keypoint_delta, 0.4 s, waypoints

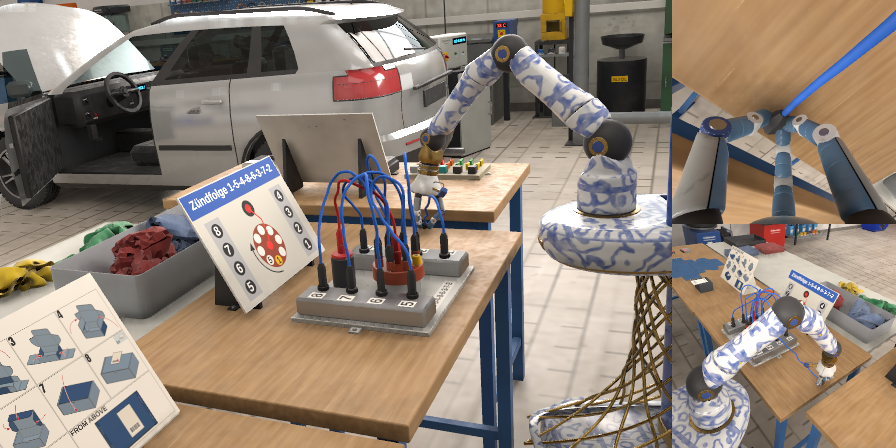R 191 653 2022, -20 98 -6, -98 -19 10, 8, tips 0 -24 146, 4 2 146, -6 2 146. Base. Camera 1496, -3 30 95, 100 9 0

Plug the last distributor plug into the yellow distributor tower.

R500492499513503499489498502t500522489i473484476m528485476 B500500500
